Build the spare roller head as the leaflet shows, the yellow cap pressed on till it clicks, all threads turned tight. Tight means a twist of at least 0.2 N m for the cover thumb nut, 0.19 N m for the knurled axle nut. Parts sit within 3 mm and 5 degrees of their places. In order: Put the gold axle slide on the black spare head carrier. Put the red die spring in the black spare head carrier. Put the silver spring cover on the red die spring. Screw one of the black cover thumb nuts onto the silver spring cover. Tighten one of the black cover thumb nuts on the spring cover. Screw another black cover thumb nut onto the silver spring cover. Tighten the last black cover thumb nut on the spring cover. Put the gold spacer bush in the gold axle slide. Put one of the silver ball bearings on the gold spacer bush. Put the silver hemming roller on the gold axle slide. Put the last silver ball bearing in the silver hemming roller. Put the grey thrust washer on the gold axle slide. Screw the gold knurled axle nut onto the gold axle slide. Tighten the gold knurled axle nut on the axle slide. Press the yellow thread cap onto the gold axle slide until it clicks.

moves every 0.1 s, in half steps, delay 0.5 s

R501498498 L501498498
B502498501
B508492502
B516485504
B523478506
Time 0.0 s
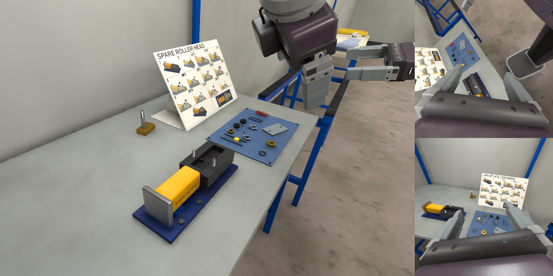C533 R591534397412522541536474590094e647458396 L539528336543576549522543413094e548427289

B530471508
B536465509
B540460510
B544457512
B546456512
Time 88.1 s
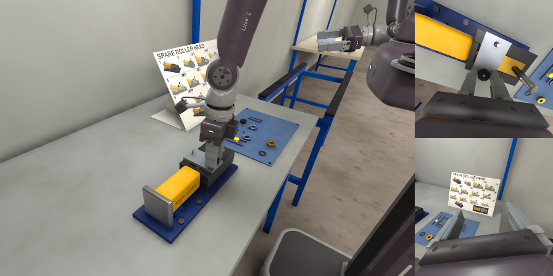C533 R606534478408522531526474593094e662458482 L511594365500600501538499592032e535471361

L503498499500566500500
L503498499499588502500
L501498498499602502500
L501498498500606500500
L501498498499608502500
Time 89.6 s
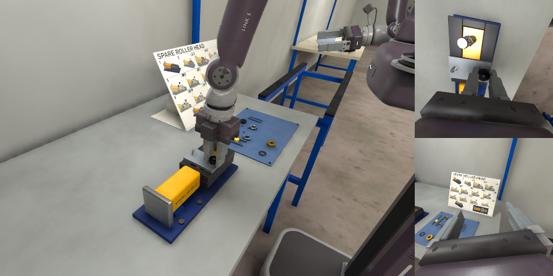C533 R606534478408522531526474593094e662458482 L511594365500600500575500434026e535471362

L498498499499606502500
L498498499499608502500
L500498500499608502500
L500498500499608502500
L500498500499608502500
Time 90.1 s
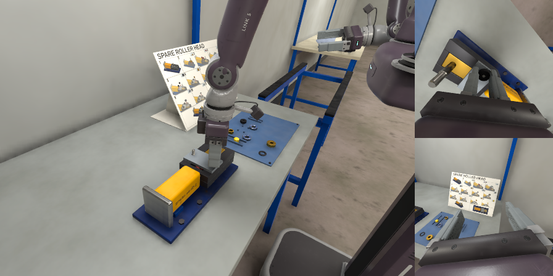C533 R606534478408522531526474593094e662458482 L511594365501600500480500402026e536471362

L500498500499608502500
L500498500501606503500
L500498500501606503500
L500498500499608502500
L502498501499608502500
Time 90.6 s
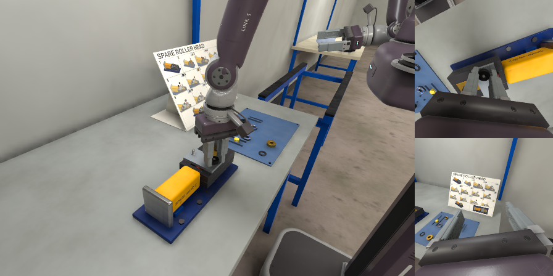C533 R606534478408522531525474593094e662458482 L511594365501600500405501468026e536471362

L502498501501606503500
L502498501501600503500
L502498501502562501500
L502498501500520500500
hold
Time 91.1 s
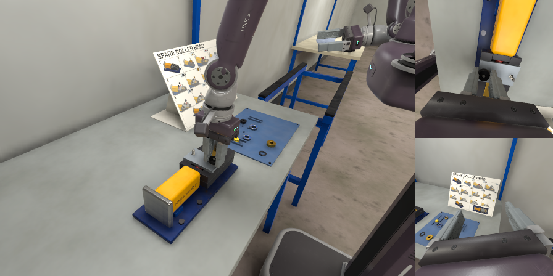C533 R606534478408522531526474593094e662458482 L511594365501600500425501566026e536472362

hold
L502498501500466500510
L502498501502430501507
L503498499502410501500
L503498497500398500500
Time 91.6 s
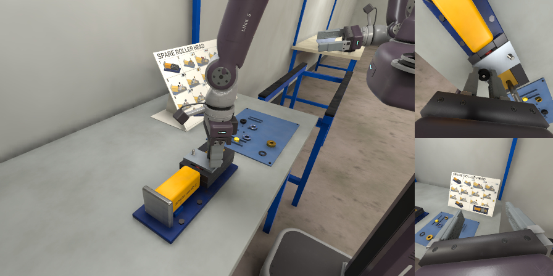C533 R606534478408522531526474593094e662458482 L511594365500600500484500599026e536472362

L503498499501394498500
L503498499501392498500
L501498498500392500500
L503498499500394500500
L503498499501392498500
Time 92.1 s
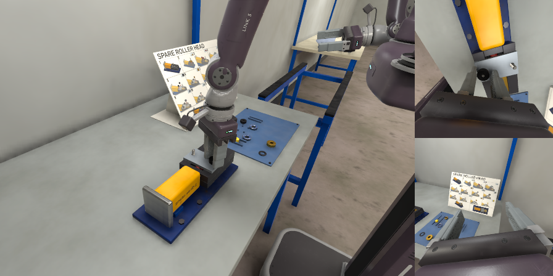C533 R606534478408522531526474593094e662458482 L511594365500600501443499582033e536471361

L503498499501392498500
L502500501500394500500
L502500501500394500500
L503498499500392500500
L501498498502392501500
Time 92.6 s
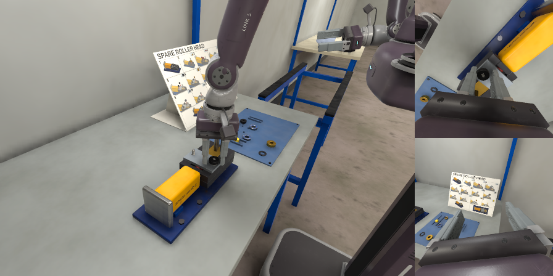C533 R606534478408522531526474593094e662458482 L511594365500600500400500492033e536471362

L501498498502392501500
L503498499501392498500
L503498499501394498500
L502498501500394500500
L502498501500392500500
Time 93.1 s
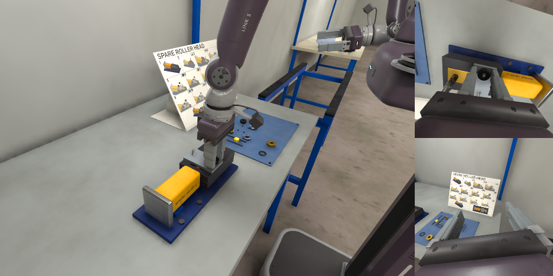C533 R606534478408522531526474593094e662458482 L511594365500600500466500406033e536472362

L503498499502392501500
L501498498502392501500
L501498498500394500500
L503498499500394500500
L503498499500392500500
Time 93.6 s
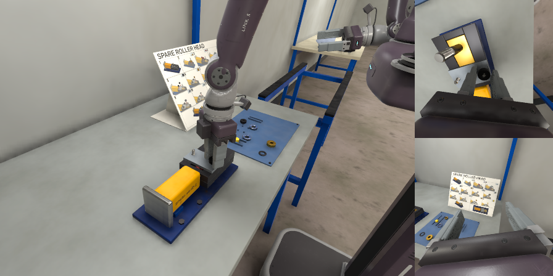C533 R606534478408522531526474593094e662458482 L511594365500600500556500417033e536472362

L502498501500392500500
L502498501500392500500
L503498499500394500500
L503498499502402501500
L501498498502438501500
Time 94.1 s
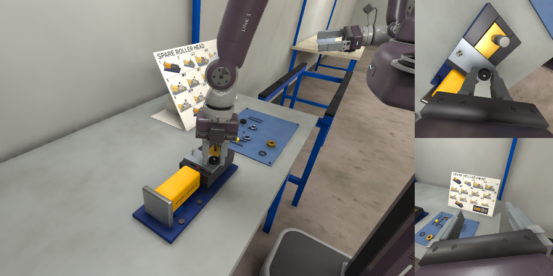C533 R606534478408522531526474593094e662458482 L511594365500600500599500517033e536471361

L501498498500480500500
hold
hold
L503500499500534500483
L503500499500568500500
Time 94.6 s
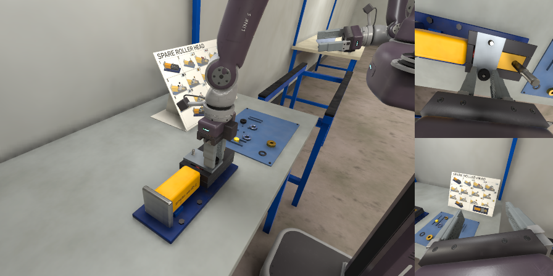C533 R606534478408522531526474593094e662458482 L511594365500600501547499588033e536471361

L503498499500590500500
L503498499499602502500
L501498498499606502500
L501498498499608502500
L501498498499608502500
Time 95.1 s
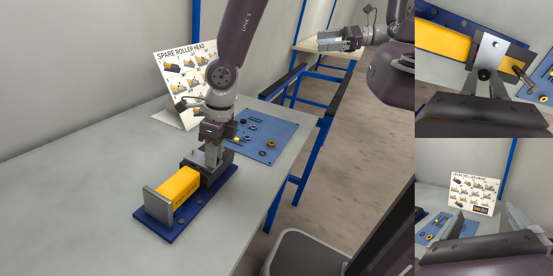C533 R606534478408522531526474593094e662458482 L511594365500600500548500588026e536472362

L501498498499608502500
L501498498499608502500
L499498497499608502500
L499498497499606502500
L499498497499606502500
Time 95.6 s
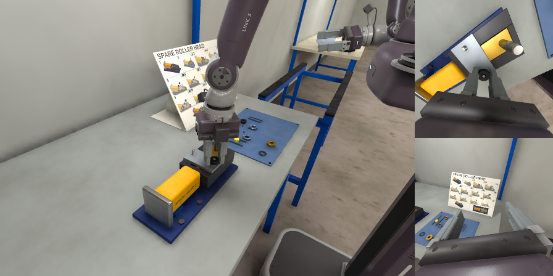C533 R606534478408522531526474593094e662458482 L511594365500600501599500511026e536472361

L499498497499608502500
L498498499499608502500
L498498499501608503500
L498498499501608503500
L498498499499608502500
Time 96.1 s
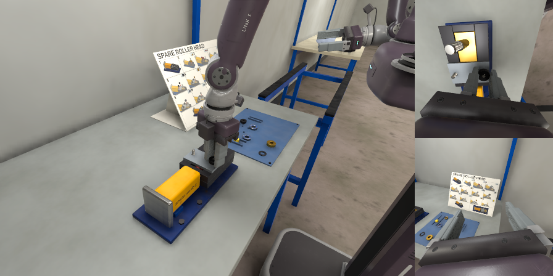C533 R606534478408522531526474593094e662458482 L511594365501600500559500420026e536472361

L498498499499606502500
L498498499499606502500
L499498502499608502500
L499498502499608502500
L499498502501608503500
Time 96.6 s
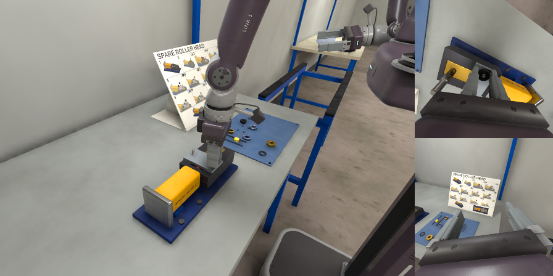C533 R606534478408522531526474593094e662458482 L511594365501600500460501408026e537472361

L499498502501608503500
L499498502499608502500
L502498501499606502500
L502498501501606503500
L502498501501608503500
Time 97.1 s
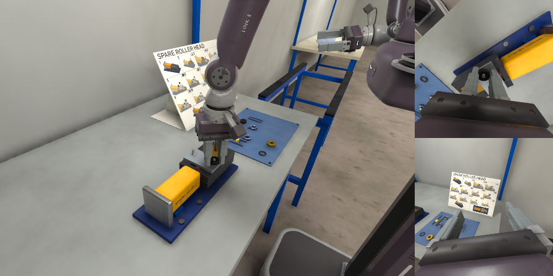C533 R606534477408522531525474593094e662458482 L511594365501600500401501488026e537472361

L502498501501600503500
L502498501502560501500
L502498501502520501500
hold
hold
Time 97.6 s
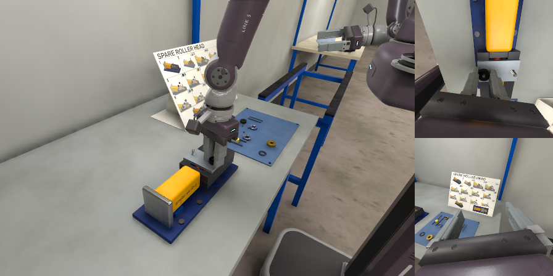C533 R606534478408522531526474593094e662458482 L511594365501600500439501580026e537472362

L502498501502466501510
L502498501502432501507
L503498499502410501500
L503498499500398500500
L503500499501394498500
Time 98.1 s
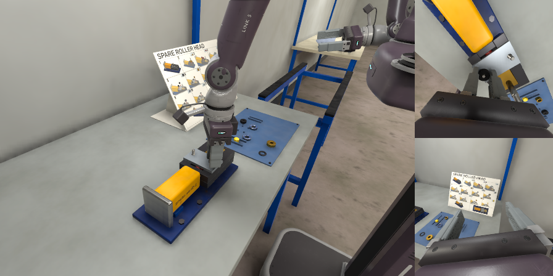C533 R606534478408522531526474593094e662458482 L511594365500600500484500599026e537472362

L503500499503392499500
L503498499500392500500
L503498499500394500500
L502498501500394500500
L502498501501392498500
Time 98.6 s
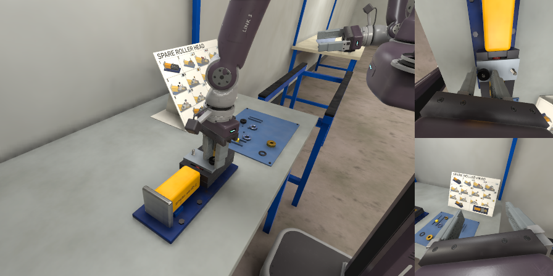C533 R606534478408522531526474593094e662458482 L511594365500600500427500568033e537472362

L501498498503392499500
L501498498500394500500
L503498499500394500500
L503498499500392500500
L502498501500392500500
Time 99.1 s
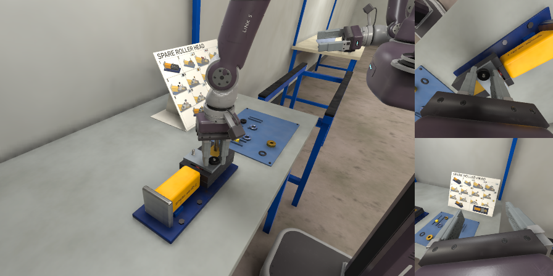C533 R606534478408522531526474593094e662458482 L511594365500600500404500472033e537472362

L502498501502392501500
L501498498502392501500
L501498498501394498500
L503498499501394498500
L503498499500392500500
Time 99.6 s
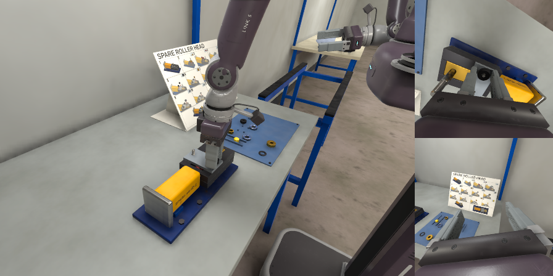C533 R606534478408522531526474593094e662458482 L511594365500600500487500401033e537472362

L503498499500392500500
L502498501502394501500
L500498500502394501500
L501498498500392500500
L503498499500392500500
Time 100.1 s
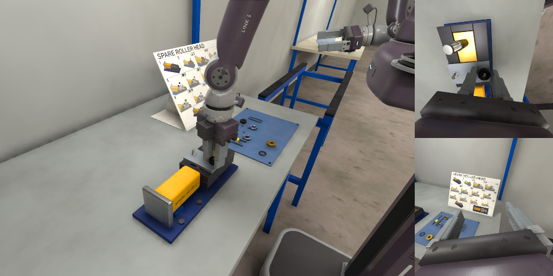C533 R606534478408522531526474593094e662458482 L511594365501600500572500430033e537472361

L503498499500394500500
L501498498500394500500
L502498501500400500500
L502498501500438500500
hold
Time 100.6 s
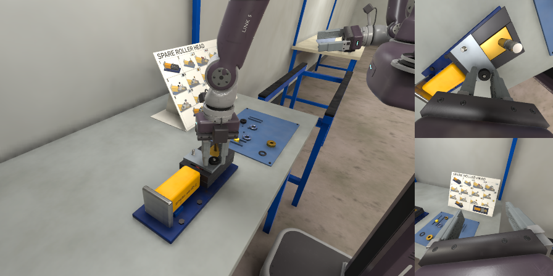C533 R606534478408522531526474593094e662458482 L511594365500600501596499527033e537472361

L501500498500498500500
hold
L503498499
hold
L503498499500506500467
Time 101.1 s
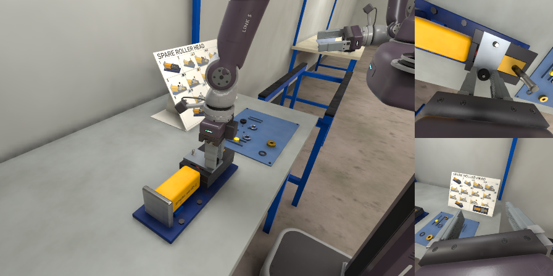C533 R606534478408522531526474593094e662458482 L511594365500600500540499592033e537472361

L503498499499534502500
L501498498499564502500
L501498498500582500500
L501498498500592500500
L501498498500594500500
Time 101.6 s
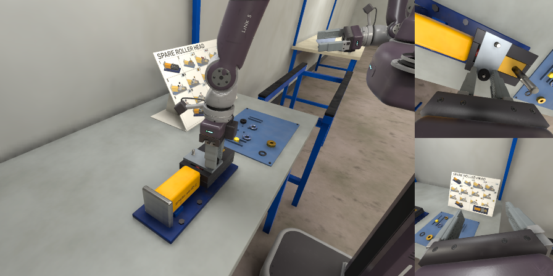C533 R606534478408522531526474593094e662458482 L511594365500600500539499592032e537472361

L501498498499594502500
L501498498499594502500
L501498498499594502500
L501498498499594502500
L501498498499594502500
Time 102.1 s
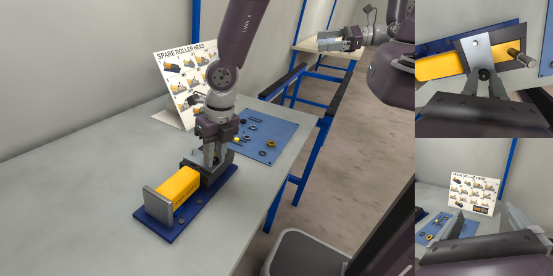C533 R606534478408522531526474593094e662458482 L511594365500600501589499545026e537472361

L501498498499596502500
L501498498499596502500
L501498498499594502500
L500498500499594502500
L500498500499594502500
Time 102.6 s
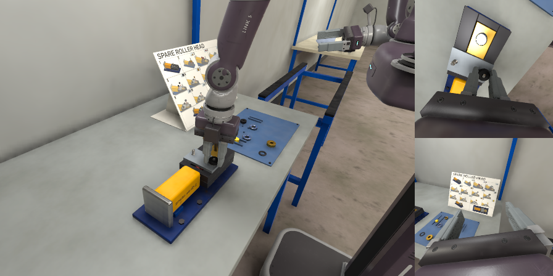C533 R606534478408522531526474593094e662458482 L511594365501600501590500457026e537472361

L498498499500594500500
L500498500500594500500
L500498500499594502500
L503498499499588502500
L503498499500580500500
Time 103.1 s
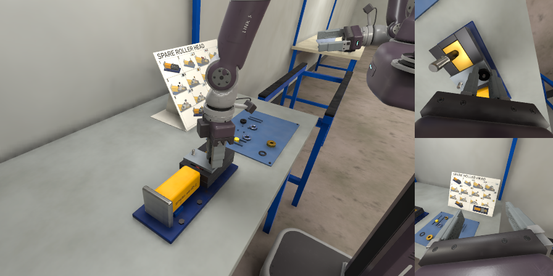C533 R606534478408522531526474593094e662458482 L511594365500600500521500402026e537472362

L503498499500568500500
L501498498500554500500
L501498498500532500500
hold
hold
